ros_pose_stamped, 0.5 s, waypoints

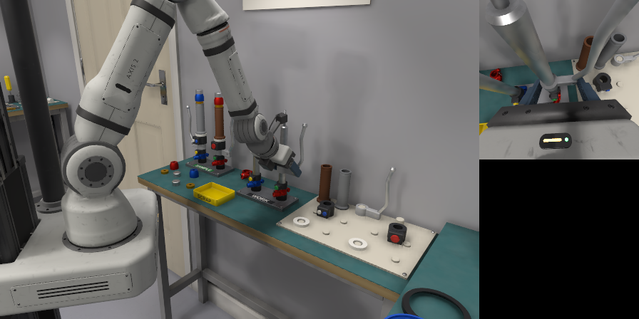R 544 192 113, 58 42 -70, 58 -82 -1, 70. Camera 223 -719 499, 18 92 -35, 98 -20 0
pose: {position: {x: 0.5436, y: 0.1925, z: 0.1126}, orientation: {x: -0.878, y: -0.277, z: -0.370, w: 0.122}}
gripper: {position: 0.0703}

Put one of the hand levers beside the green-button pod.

pose: {position: {x: 0.5434, y: 0.1924, z: 0.0788}, orientation: {x: -0.876, y: -0.281, z: -0.371, w: 0.125}}
gripper: {position: 0.0613}
